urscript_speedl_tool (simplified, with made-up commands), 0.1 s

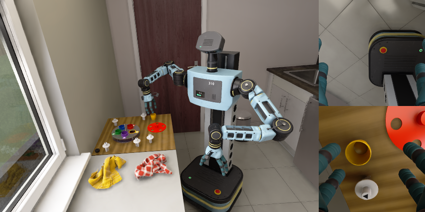R -111 679 1409, 19 98 -5, -23 -1 -97, 71, tips 19 -44 131, 19 44 131, -19 43 131, -19 -44 131. L 235 774 846, 0 100 0, -76 0 65, 112, tips 19 66 131, 19 -66 131, -19 -66 131, -19 66 131. Base. Camera 1493, -3 42 91, 100 8 0

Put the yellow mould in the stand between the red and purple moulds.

right: speedl(in_tool([0.015, -0.029, 0.058, 0.00, 0.00, 0.00]), a=5)
right: rq_move(92)
right: set_thumb([0.000, 0.000, 0.000])
right: set_index([0.000, 0.000, 0.000])
right: set_middle([0.000, 0.000, 0.000])
right: set_ring([0.000, 0.000, 0.000])
left: speedl(in_tool([0.000, 0.000, 0.000, 0.00, 0.00, 0.00]), a=5)
left: rq_move(0)
left: set_thumb([0.000, 0.000, 0.000])
left: set_index([0.000, 0.000, 0.000])
left: set_middle([0.000, 0.000, 0.000])
left: set_ring([0.000, 0.000, 0.000])
set_base([0.000, 0.000, 0.00])
